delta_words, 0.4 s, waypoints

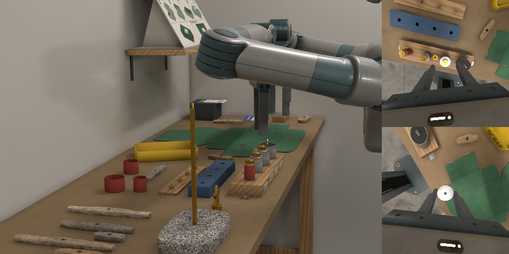R 276 349 2032, 0 100 0, -62 0 78, 52. L 190 351 1765, 0 100 -1, -7 1 100, 67. Base. Camera 1290, 0 19 98, 100 2 0

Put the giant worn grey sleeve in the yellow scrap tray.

R right 20 up 2 away 59 cw 7 close 10 L right 26 down 22 away 77 tipaway 0 B500500500
